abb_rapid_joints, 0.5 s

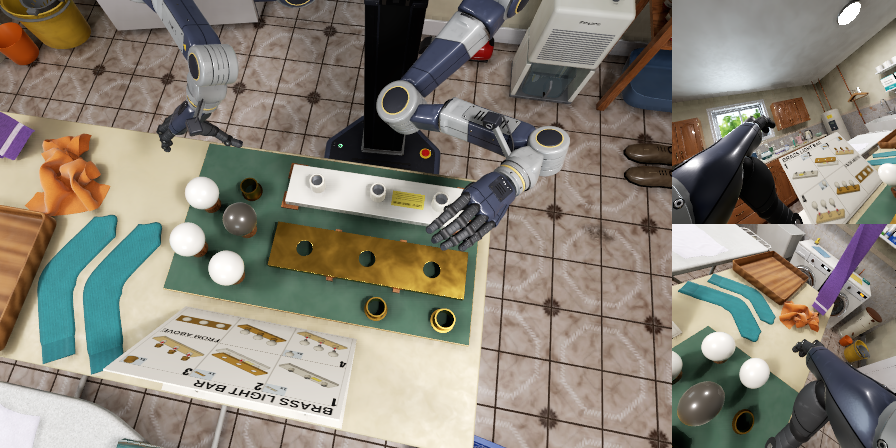R joints 71 101 -82 109 75 -104 125, 429 -372 1087, 13 15 -98, 6 -99 -15, 96, tips 15 -36 107, 21 129 107, 4 131 108, -13 131 104, -30 124 85. L joints -34 65 76 100 29 -103 -56, 576 114 1176, 46 -69 -56, -57 26 -78, 96, tips 15 36 106, 21 -130 107, 4 -131 108, -13 -131 104, -30 -124 85. Torso joints 615. Base. Camera 840 16 1895, -32 -10 -94, -13 99 -6
T_ROB_R: MoveAbsJ [71.0,101.4,-82.0,109.1,75.4,-104.2,124.7], vmax, fine, tool0;
T_ROB_R: g_MoveTo 96.0;
T_ROB_R: Set_thumb [15.2,-36.1,106.6];
T_ROB_R: Set_index [21.1,129.3,107.3];
T_ROB_R: Set_middle [3.8,130.6,107.8];
T_ROB_R: Set_ring [-12.7,130.7,104.2];
T_ROB_R: Set_little [-30.3,123.5,85.3];
T_ROB_L: MoveAbsJ [-34.0,65.4,75.9,99.9,28.6,-103.0,-56.5], vmax, fine, tool0;
T_ROB_L: g_MoveTo 96.0;
T_ROB_L: Set_thumb [15.0,36.1,106.4];
T_ROB_L: Set_index [21.0,-129.5,106.9];
T_ROB_L: Set_middle [3.9,-130.6,107.9];
T_ROB_L: Set_ring [-12.7,-131.0,104.3];
T_ROB_L: Set_little [-30.4,-123.9,84.9];
Set_torso [614.5];
Set_base [0.0,0.0,0.0];

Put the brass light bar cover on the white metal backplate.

T_ROB_R: MoveAbsJ [57.9,99.2,-84.1,100.7,77.5,-105.4,130.8], vmax, fine, tool0;
T_ROB_R: Set_thumb [15.1,-36.2,106.5];
T_ROB_R: Set_index [21.0,129.2,107.4];
T_ROB_R: Set_ring [-12.6,130.8,104.1];
T_ROB_R: Set_little [-30.2,124.6,83.9];
T_ROB_L: MoveAbsJ [-11.4,55.5,49.2,91.7,45.6,-115.2,-21.9], vmax, fine, tool0;
T_ROB_L: Set_thumb [14.1,35.8,106.6];
T_ROB_L: Set_index [21.0,-129.0,107.4];
T_ROB_L: Set_middle [3.9,-130.8,107.9];
T_ROB_L: Set_ring [-12.6,-130.5,104.7];
T_ROB_L: Set_little [-30.8,-125.5,83.5];
Set_base [0.0,-0.1,0.0];
